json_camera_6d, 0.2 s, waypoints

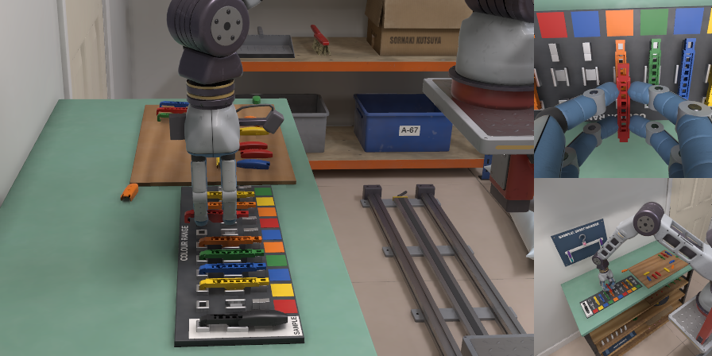R -69 43 1060, 1 92 39, 8 39 -92, 7, tips 18 -11 146, 18 12 146, -18 12 146, -18 -11 146. Base. Camera 511, 2 -92 -38
{"arm": {"position": [-0.069, 0.043, 1.060], "rotation": [0.997, -0.040, 0.070, 0.080, 0.388, -0.918], "gripper": 0.007, "thumb": [0.018, -0.011, 0.146], "index": [0.018, 0.012, 0.146], "middle": [-0.018, 0.012, 0.146], "ring": [-0.018, -0.011, 0.146]}, "base": [0.000, 0.000, 0.000]}

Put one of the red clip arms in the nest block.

{"arm": {"position": [-0.057, 0.066, 1.007], "rotation": [0.997, -0.046, 0.068, 0.080, 0.383, -0.920], "gripper": 0.000, "thumb": [0.018, -0.002, 0.142], "index": [0.018, -0.001, 0.140], "middle": [-0.018, -0.001, 0.140], "ring": [-0.018, 0.001, 0.140]}, "base": [0.000, 0.000, 0.000]}
